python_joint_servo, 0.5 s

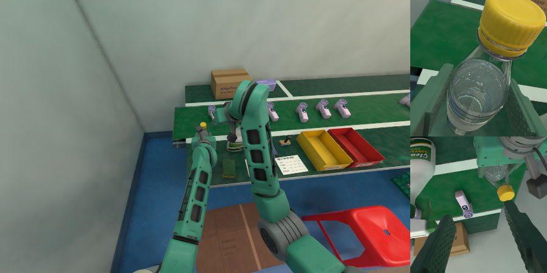R joints 3 25 20 95 127 137 136, 609 -272 293, 55 -5 -84, 18 98 6, 59. L joints -37 44 12 34 148 35 17, 709 -237 134, 81 -36 -47, -41 -91 0, 60. Torso joints 230. Base. Head -26 50. Camera 269 -34 698, 58 -28 -77, -44 -90 0
right.servo_j([0.050, 0.444, 0.345, 1.666, 2.211, 2.395, 2.366])
right.gripper.move(0.059)
left.servo_j([-0.643, 0.764, 0.210, 0.595, 2.584, 0.613, 0.296])
left.gripper.move(0.060)
torso.move(0.230)
base.move(0.000, 0.000, 0.000)
head.move(-0.452, 0.875)

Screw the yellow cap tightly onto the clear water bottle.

right.servo_j([0.072, 0.395, 0.342, 1.736, 2.268, 2.338, 2.352])
left.servo_j([-0.645, 0.785, 0.187, 0.572, 2.577, 0.597, 0.316])
left.gripper.move(0.054)
head.move(-0.450, 0.875)
